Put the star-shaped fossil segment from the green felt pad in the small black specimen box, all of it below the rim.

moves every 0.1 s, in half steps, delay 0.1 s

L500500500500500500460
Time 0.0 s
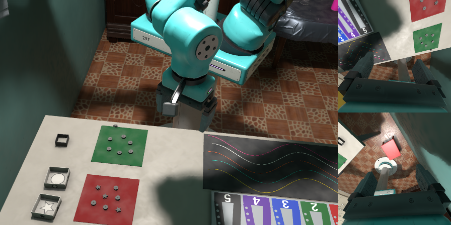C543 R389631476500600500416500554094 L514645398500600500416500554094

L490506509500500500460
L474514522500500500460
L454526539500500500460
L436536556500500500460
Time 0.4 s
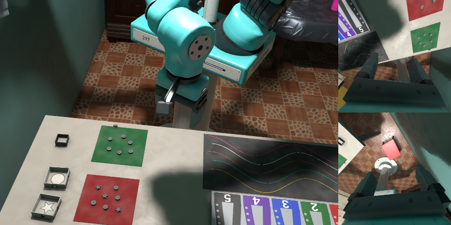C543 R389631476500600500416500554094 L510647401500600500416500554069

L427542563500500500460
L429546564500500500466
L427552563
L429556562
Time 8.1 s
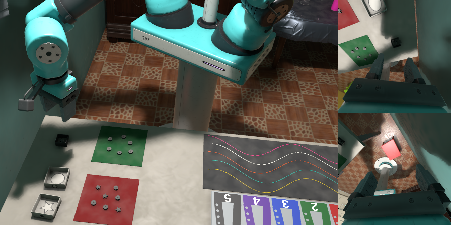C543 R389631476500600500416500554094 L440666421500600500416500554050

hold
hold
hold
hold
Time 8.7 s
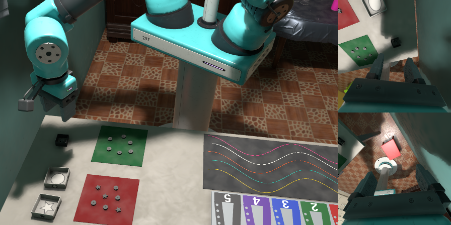C543 R389631476500600500416500554094 L440666421500600500416500554050

done
